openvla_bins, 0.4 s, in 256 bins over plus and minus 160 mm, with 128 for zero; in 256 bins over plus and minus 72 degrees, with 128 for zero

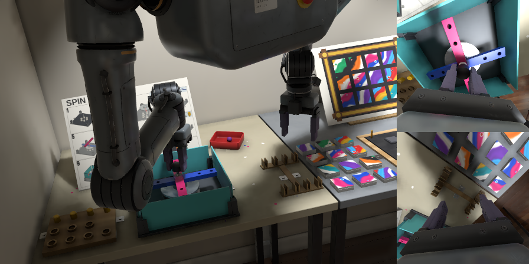R 293 4 1122, 11 90 42, 83 15 -54, 76. L -61 95 1090, 11 90 42, 94 4 -33, 31. Base. Camera 645, -11 -90 -42

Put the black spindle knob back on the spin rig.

128 128 128 128 128 128 207 129 134 130 128 128 128 0 128 128 128
